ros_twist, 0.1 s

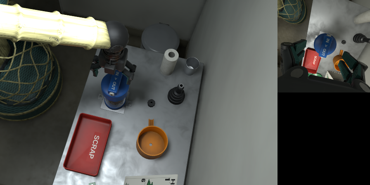R 773 -177 248, 0 1 -100, 99 14 0, 103. Base. Camera 960 -617 1213, -8 39 -92, 93 36 7

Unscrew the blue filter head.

twist: {linear: {x: 0.021, y: 0.005, z: -0.133}, angular: {x: 0.00, y: 0.00, z: 0.00}}
gripper: {position: 0.063}
cmd_vel: {linear: {x: 0.000, y: 0.000}, angular: {z: 0.00}}
